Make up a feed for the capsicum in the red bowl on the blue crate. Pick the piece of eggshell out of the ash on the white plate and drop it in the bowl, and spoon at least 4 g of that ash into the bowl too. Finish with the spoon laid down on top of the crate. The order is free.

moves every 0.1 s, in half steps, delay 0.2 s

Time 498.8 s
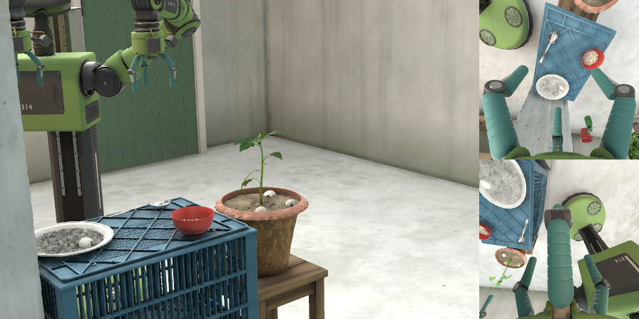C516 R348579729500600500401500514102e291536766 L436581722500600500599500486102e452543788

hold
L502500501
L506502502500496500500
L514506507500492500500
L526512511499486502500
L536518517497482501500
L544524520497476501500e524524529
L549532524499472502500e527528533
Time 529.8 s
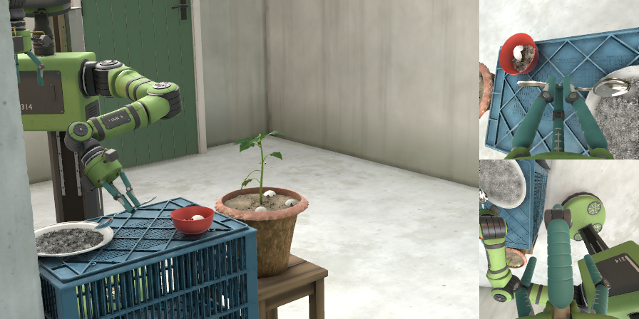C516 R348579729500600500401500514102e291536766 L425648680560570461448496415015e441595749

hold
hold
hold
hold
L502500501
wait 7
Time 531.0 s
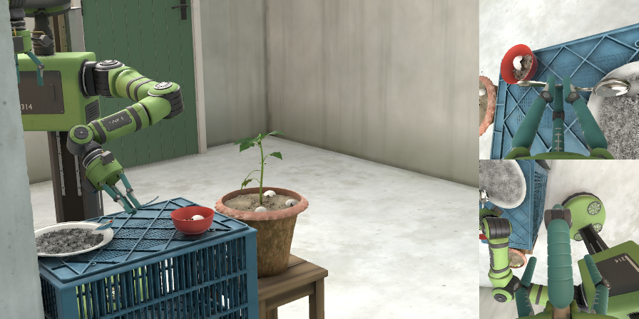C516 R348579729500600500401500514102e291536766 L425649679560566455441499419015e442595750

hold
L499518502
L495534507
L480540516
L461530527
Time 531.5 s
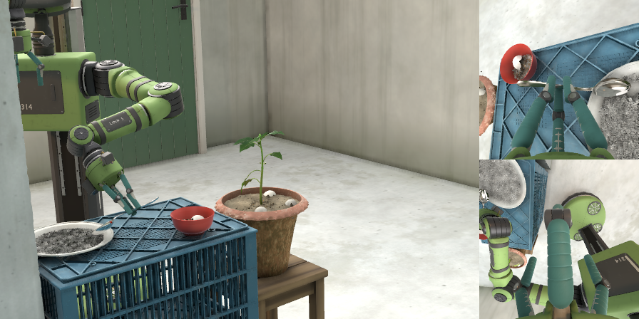C516 R348579729500600500401500514102e291536766 L425650679560566456441499419015e442595750

L441516536
L431508546
L423504551e467506478
L420502553
L421502551504500501500
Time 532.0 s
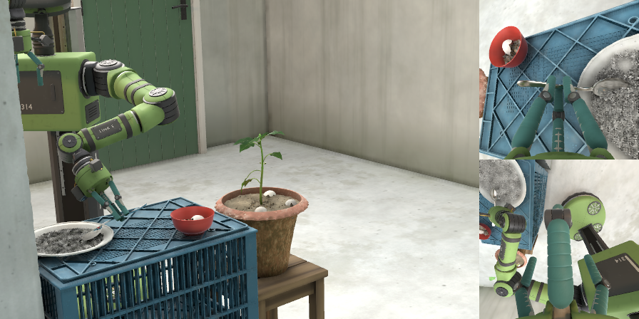C516 R348578729500600500401500514102e291536766 L415655686560566455441498419015e439599748

L429502545508498503500
L445504536514494509500
L464504525523490514500
L478506515531488521500e492490493
L485506512534486525500e494474492
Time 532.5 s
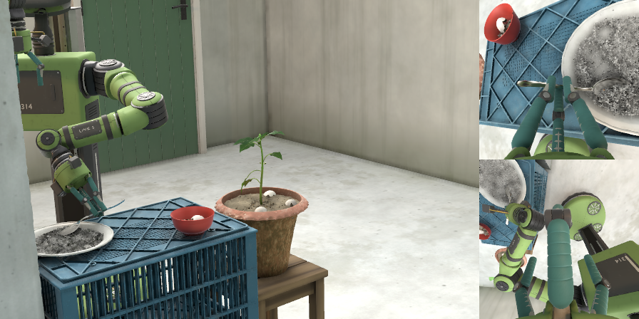C516 R348579729500600500401500514102e291536766 L400655696558570459442500418015e431601743

L488504509535486527500
L493502508532486528500
L496500505532486530500
L503496503529486531500
L516490503525486530500
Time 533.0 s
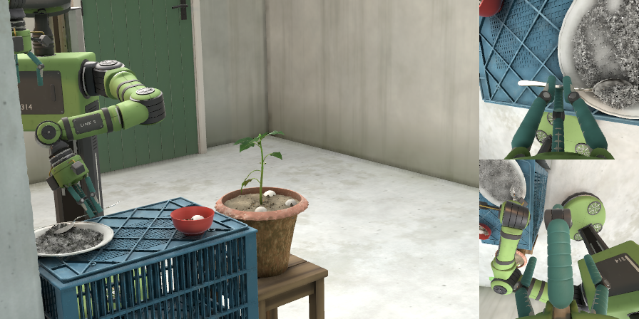C516 R348579729500600500401500514102e291536766 L397656698546587484450511414015e430597742

L533480503520486528500
L556470505512488525500
L575460503507488522500
L588458503502488518500
L594458503501488515500
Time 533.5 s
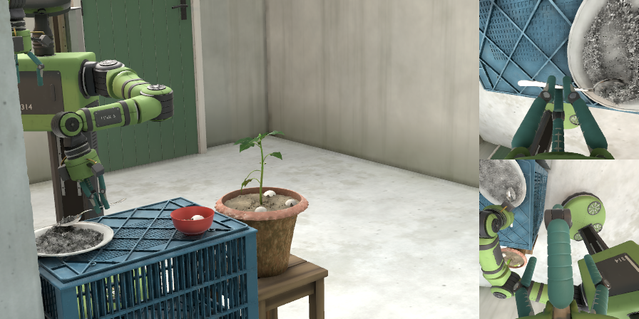C516 R348579729500600500401500514102e291536766 L403653699527596503456515412015e436596745

L599466503499488510500
L599472501498488506500
L603480502497490501500
L604486500496490499500
L606490501495490496500
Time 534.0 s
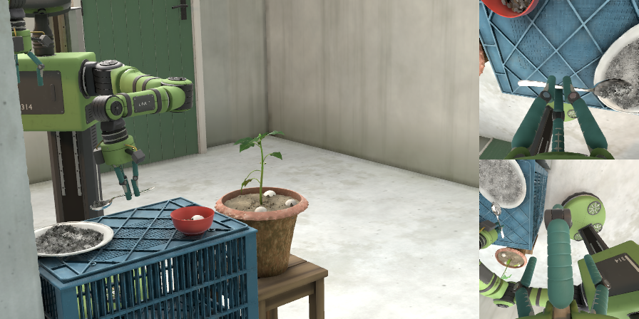C516 R348579729500600500401500514102e291536766 L424645699518598505463511408015e449592756

L606494501496490494500
L608494502494492492500
L608494502494492492500
L608494502494490492500e520490528
L606494499494490494500e517488525
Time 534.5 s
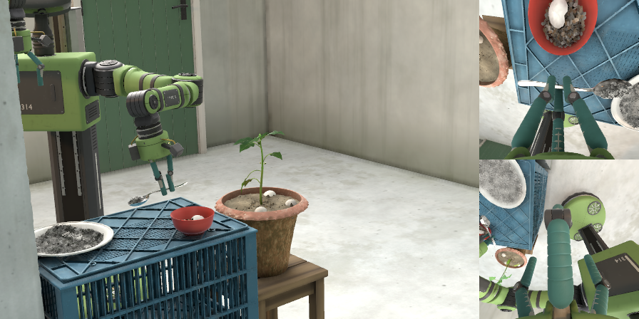C516 R348579729500600500401500514102e291536766 L447643700521598503470509405015e456591764

L606494499494490494500
L602496500494492494500
L571498502
hold
hold
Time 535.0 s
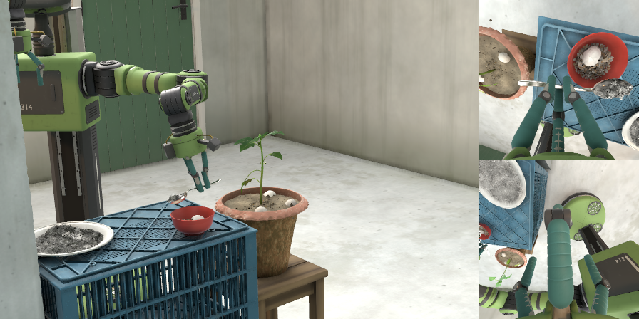C516 R348579729500600500401500514102e291536766 L469642700525597501477507403015e459589769

hold
hold
L500500500
hold
hold
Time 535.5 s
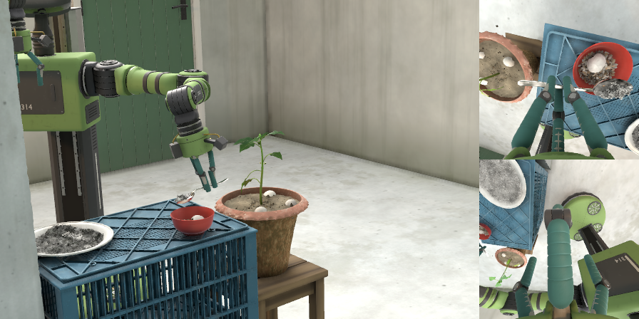C516 R348579729500600500401500514102e291536766 L472642700526597500477506403015e460589770

hold
hold
hold
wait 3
L503498499499500497500
L513496498495502485500
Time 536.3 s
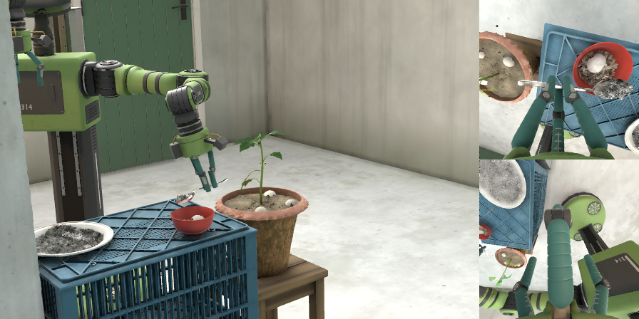C516 R348579729500600500401500514102e291536766 L472642700526597500477506403015e460589770

L527494497487506472500
L535492495481510464500
L537492496480510461500
L533492497478510460500
L527492497479512459500
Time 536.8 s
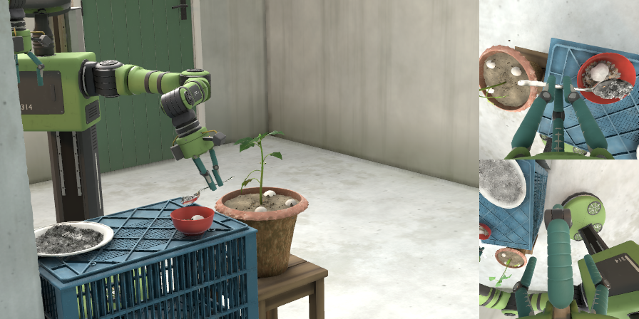C516 R348579729500600500401500514102e291536766 L476641699541591492474503403015e461589773

L518494498476514460500
L511494498475514462500
L504496499475514464500
L499496502475514464500
L496496501475516464500
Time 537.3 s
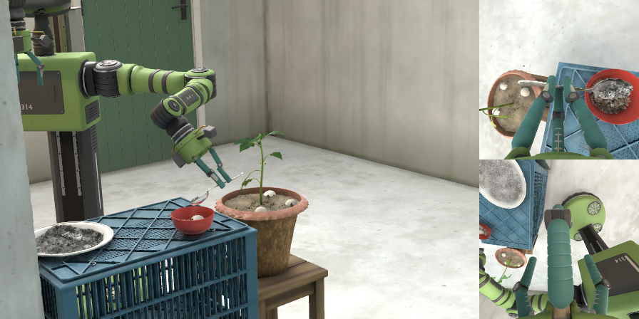C516 R348579729500600500401500514102e291536766 L481640699564572473465496406015e465590780

L493496502475516464500
L491498501473516463500
L491498501473516463500
L493498502473514463500
L493498502475514464500
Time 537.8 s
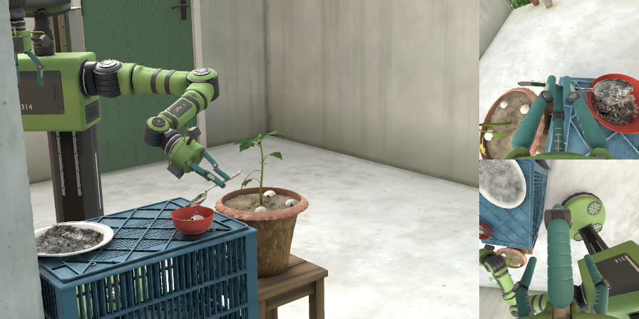C516 R348579729500600500401500514102e291536766 L480639699576545453453489413015e466591785

L490500503475516464500
L490500503473516463500
L490500503473516463500
L490500503475516464500
L492500504479512469500
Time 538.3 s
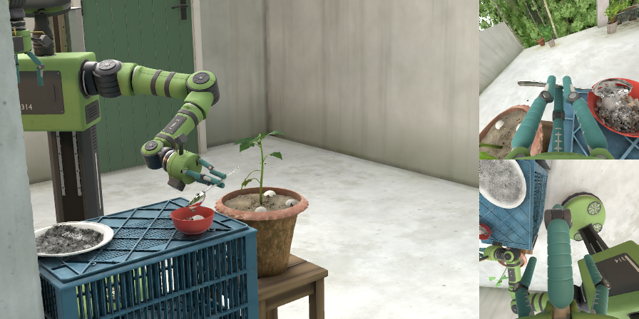C516 R348579729500600500401500514102e291536766 L478639700578513439440488421015e466594785

L494496504486508480500
L497490501500498500500
L501484498515490518500
L496482494524486529500
L485484488527486533500
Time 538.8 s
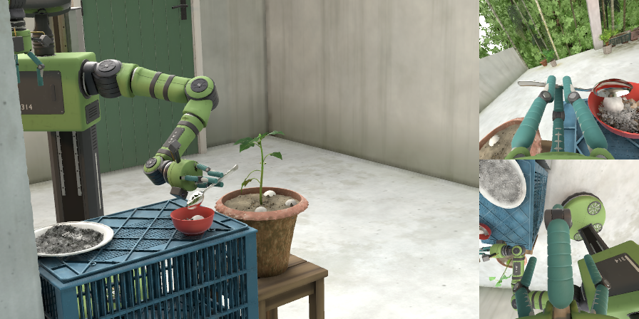C516 R348579729500600500401500514102e291536766 L477638700575496434434489426015e465597783

L467488480527490533500
L449492469525492530500
L426498457524496529500e479500446
L408502449522498527500e468502427
L393506441523502525500
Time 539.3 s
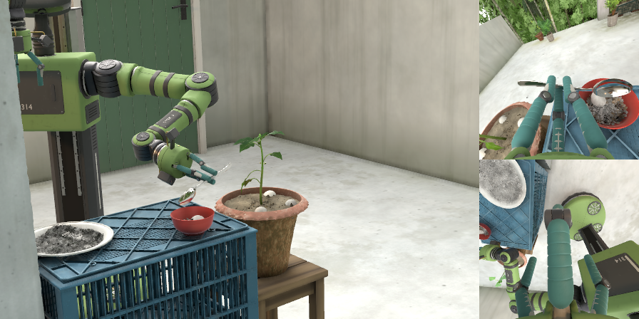C516 R348579729500600500401500514102e291536766 L471636696578526443443490418015e465594782

L388510439523504525500
L384518438522504522500
L384526438522504522500
L386536439521506520500
L386542439519506519500
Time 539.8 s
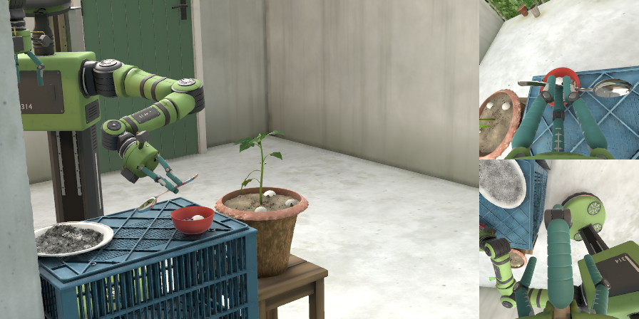C516 R348579729500600500401500514102e291536766 L448638684570549449444494417015e456595765

L387550441519506517500
L392552445518506515500
L425538461513504511500
hold
L491504495
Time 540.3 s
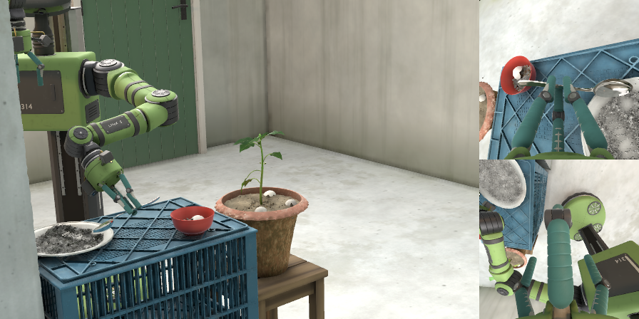C516 R348579729500600500401500514102e291536766 L425648671561565455442499419015e439600748

hold
hold
L500500500
hold
hold
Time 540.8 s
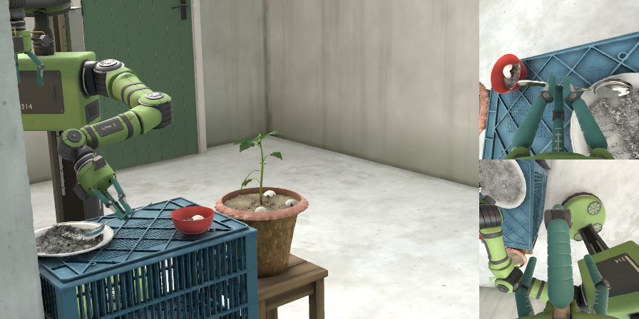C516 R348579729500600500401500514102e291536766 L422649669560567455441499419015e435601745

hold
hold
hold
L497518501
L492534506e494508498
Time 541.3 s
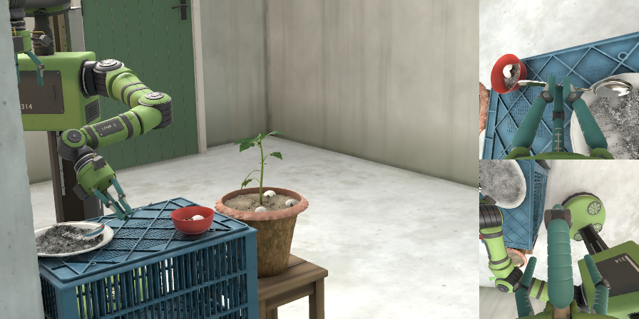C516 R348579729500600500401500514102e291536766 L422649669560566455441499419015e435601746

L473538516
L456528529
L437514541
L428506549
L422502553
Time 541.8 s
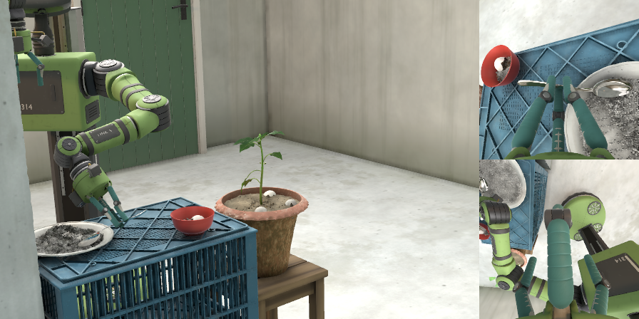C516 R348579729500600500401500514102e291536766 L417655672560566455441499419015e433603745

L419500554
L421500555
L422500553502500501500
L435502545509496505500
L448502535516494510500e468490482
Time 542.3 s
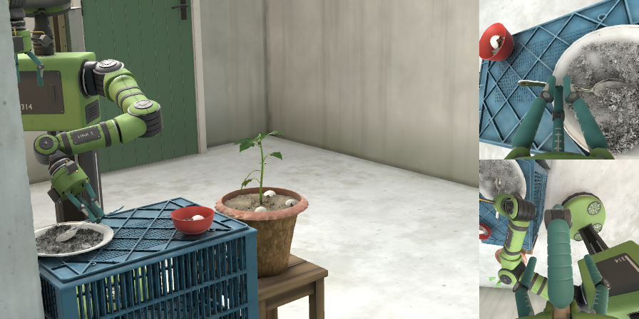C516 R348579729500600500401500514102e291536766 L400655684560566455441498419015e428606743

L466504524524490517500e482474485
L478504515530486523500e490460486
L487504512535484527500e496454488
L490504509534484529500e499462491
L493502508534486529500e503478497
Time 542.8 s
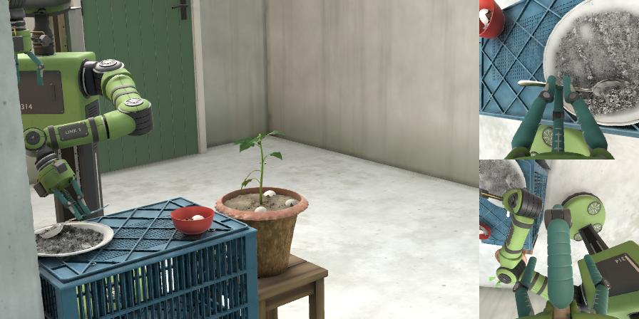C516 R348578729500600500401500514102e291536766 L391656690555578469446505416015e422604739

L498500506532486530500e508488501
L505494504529486531500
L516490503525486530500
L540478506518488527500
L565468508511488523500
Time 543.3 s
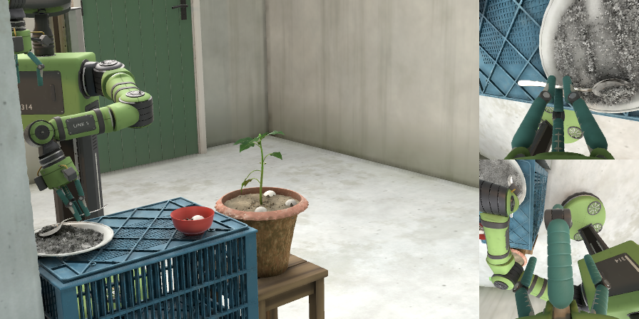C516 R348579729500600500401500514102e291537766 L390656692537593495453514413015e423598739

L585460511506488519500
L593458512502488518500
L598462511501490515500
L600468510499490510500
L600474510498490506500
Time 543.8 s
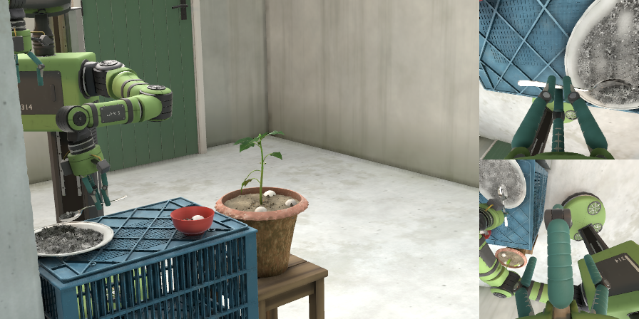C516 R348579729500600500401500514102e291537766 L406649694521598505459513410015e435596745

L603480509497490501500
L605486509496490499500
L607492508495490496500
L609494511496492494500
L609494509496492492500
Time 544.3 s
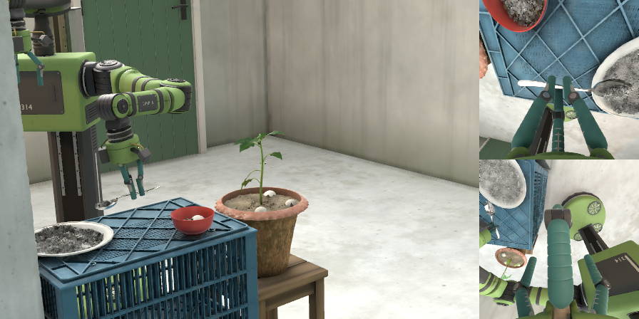C516 R348579729500600500401500514102e291537766 L428644696518598504465510407015e448593755

L609494509496492492500
L609496509496492494500e528486535
L609496509494492494500
L609496511494492494500
L607494510494490494500
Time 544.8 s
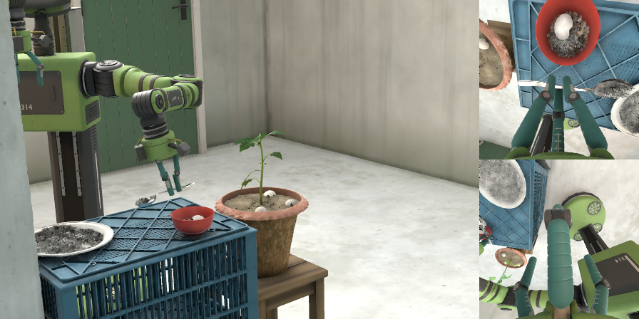C516 R348579729500600500401500514102e291537766 L451643698522598503471509405015e455591763

L603494509496492494500
L572496506498494495500
L537498502
hold
hold
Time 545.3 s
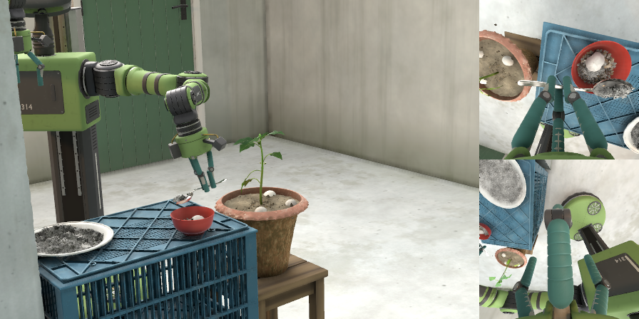C516 R348579729500600500401500514102e291536766 L472642700525597501477507403015e459590769

hold
hold
hold
hold
L498500499
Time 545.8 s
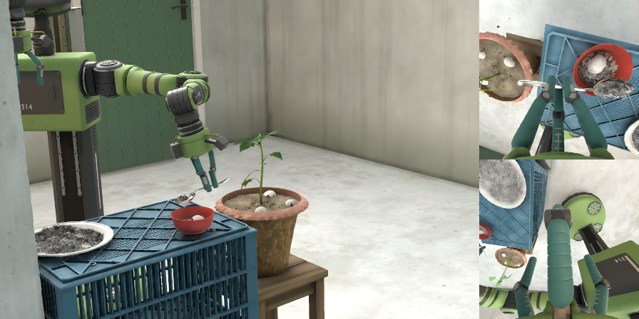C516 R348579729500600500401500514102e291536766 L472642700526597501477507403015e459590769

hold
L498500499
hold
hold
hold
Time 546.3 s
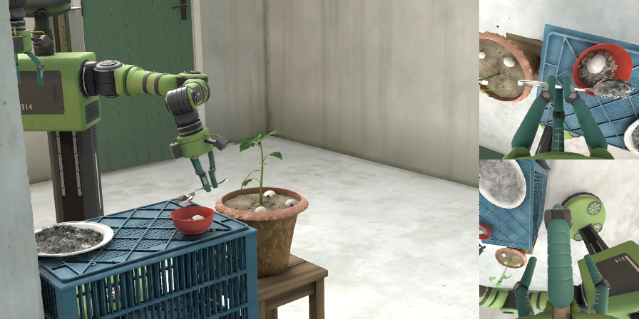C516 R348579729500600500401500514102e291536766 L472642699526597501477507403015e459590769

hold
hold
L513496498492504487500
L527494497486506474500
L537492498481508464500
L537492498480510461500
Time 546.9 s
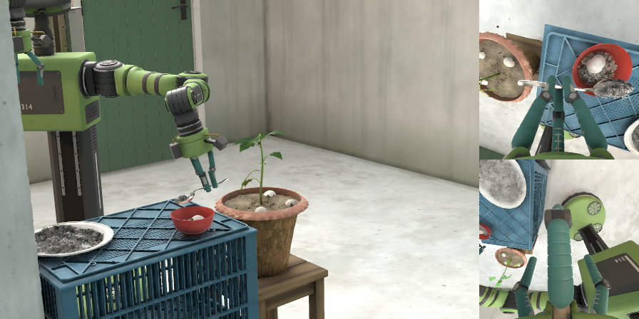C516 R348579729500600500401500514102e291536766 L472642699528596500477506403015e459590769

L532492499480510461500
L526494499480512461500
L520494498478512460500
L513496500477514462500
L504494499475514464500
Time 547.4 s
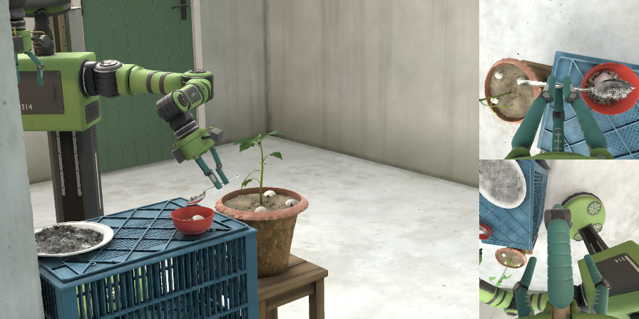C516 R348579729500600500401500514102e291536766 L480640699553583484471500404015e463590777

L498496499475514464500
L496496501475514464500
L494498500477514464500
L495498502474516465500
L493498502474516465500
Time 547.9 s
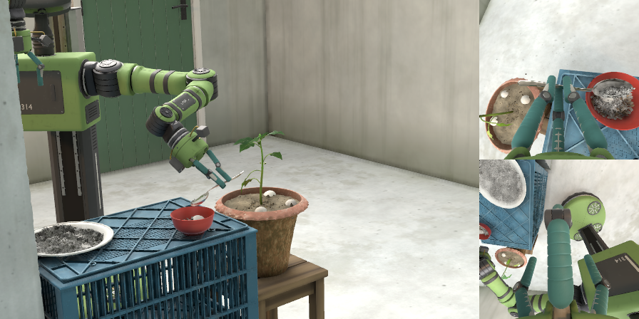C516 R348579729500600500401500514102e291536766 L481639699571561464460492409015e466591783

L491498501474516465500
L491498501475514464500
L491498501475514464500
L490498503475516464500
L490500503475516464500
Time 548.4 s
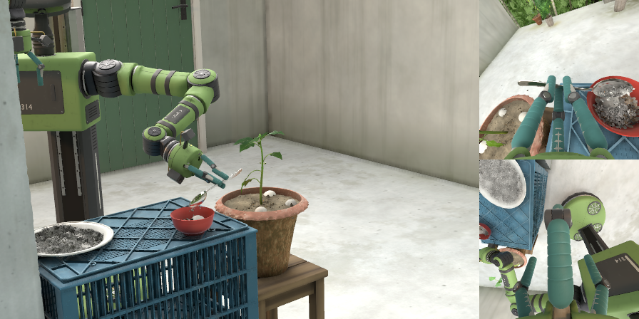C516 R348579729500600500401500514102e291536766 L479639699578533447447488416015e466592785

L492502506475516464500
L492502504475514464500
L492502506476514466500
L492500504483510477500
hold
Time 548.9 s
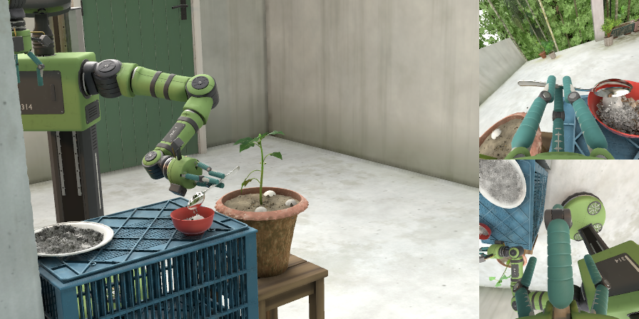C516 R348579729500600500401500514102e291536766 L478639700576500435435489425015e465597784

hold
hold
hold
hold
hold
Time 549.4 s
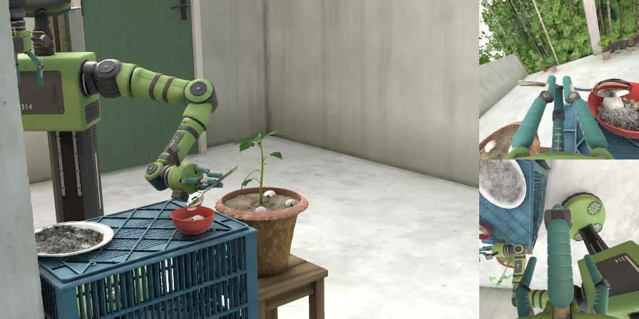C516 R348579729500600500401500514102e291536766 L477639700572487432431490429015e464599782

hold
L502500501
hold
hold
L500500500
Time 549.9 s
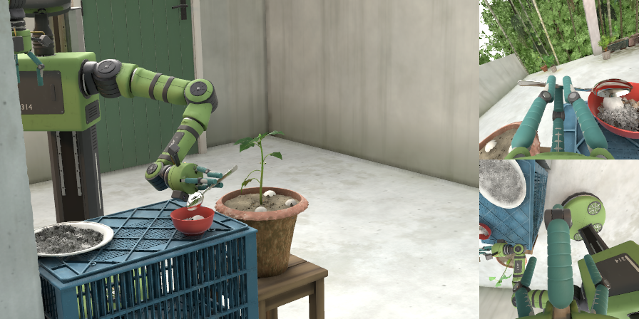C516 R348579729500600500401500514102e291536766 L477639700572487432431490429015e464599782

hold
hold
hold
hold
L501492498509494512500
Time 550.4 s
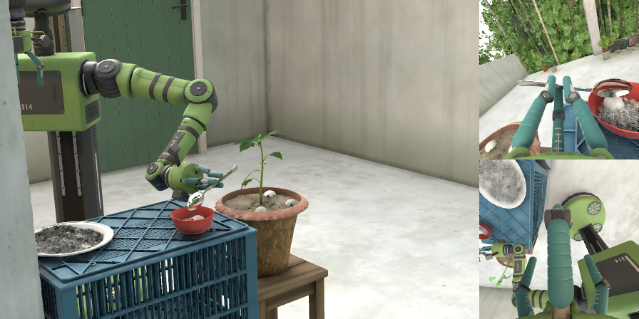C516 R348579729500600500401500514102e291536766 L477639700572487432431490428015e464599782

L503486497517488523500
L504480495525484532500
L499484496526484535500
L494486498527486537500
L487492500525488538500
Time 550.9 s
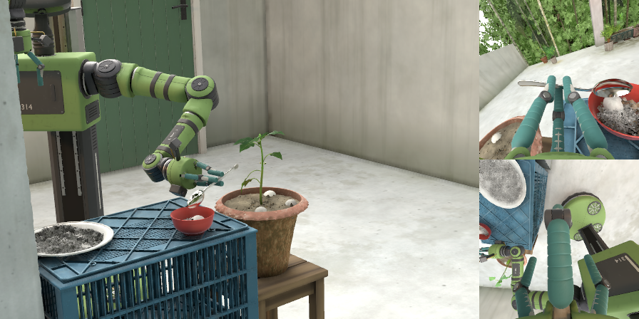C516 R348579729500600500401500514102e291536766 L477637700577501436436489424015e465596784

L478496503525488538500
L469500504524490540500
L463504508524490540500
L459508509523492542500
L456512510521492541500
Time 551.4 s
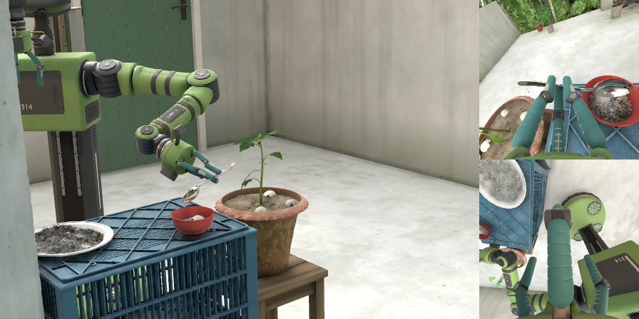C516 R348579729500600500401500514102e291536766 L474636700577534447447488416015e466592785

L454514509521492541500
L454516509523492542500
L454518509523492542500
L454522509523494542500
L457526508523496542500e495492483
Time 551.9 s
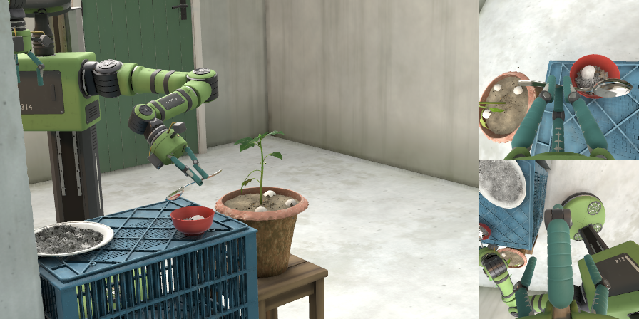C516 R348579729500600500401500514102e291536766 L465638702565564460457488411015e466591783

L457530508523498542500
L458534506523498542500
L457536508524498540500
L457538508524500540500
L454538509523500542500
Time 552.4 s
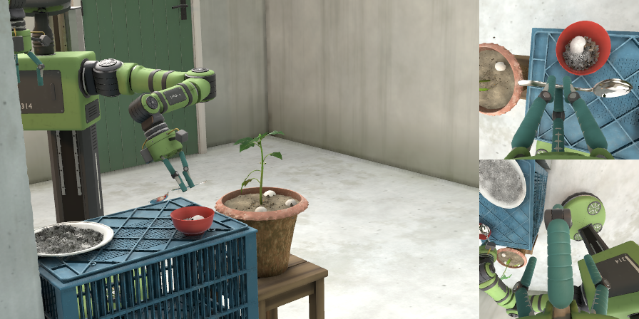C516 R348579729500600500401500514102e291536766 L456644704542587475463492408015e464590780

L454538509523500542500
L454538509523498542500
L457542508521500537500
L468552508516500527500
L481558506509500516500
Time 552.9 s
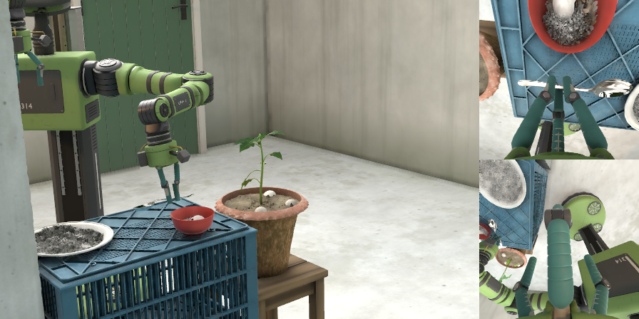C516 R348579729500600500401500514102e291536766 L446652706513599492465497406015e462591776

L492554504
L497542501
L500524500
hold
hold
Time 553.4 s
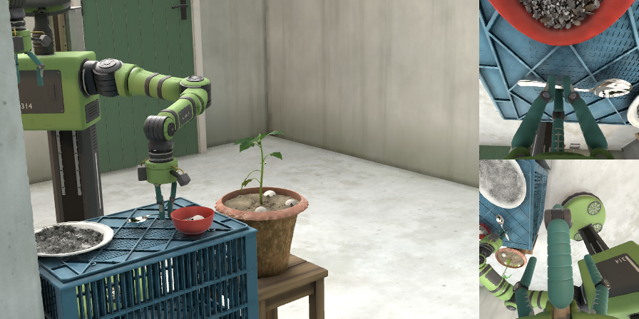C516 R348579729500600500401500514102e291536766 L441664707500600500465500406015e461595773

hold
hold
hold
hold
hold
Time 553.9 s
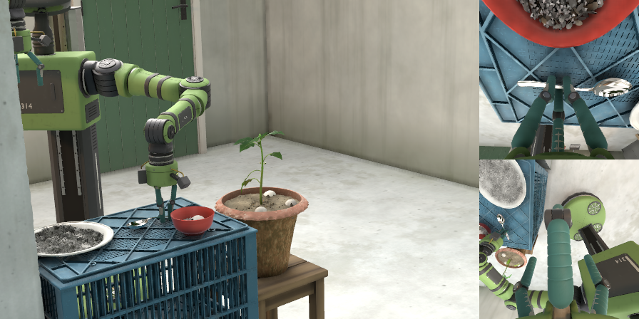C516 R348579729500600500401500514102e291536766 L442664707500600500465500406015e461595773

hold
hold
L500502500499500502510
hold
L500500500500500500513
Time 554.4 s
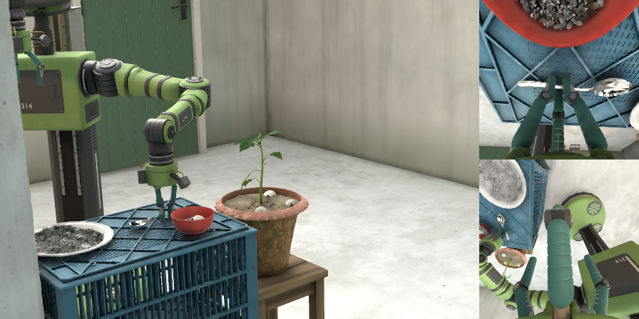C516 R348579729500600500401500514102e291536766 L442664707501600500465500406015e461595773

L500500500
L500500500500500500504
L498496499
L500492500
L499472502
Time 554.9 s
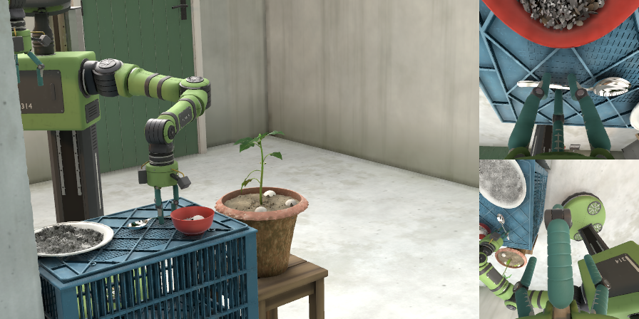C516 R348579729500600500401500514102e291536766 L442664707500600500465500406034e461595773

L499446502500500500518
L495422509
L489406519500500500527
L485396531
L483390536
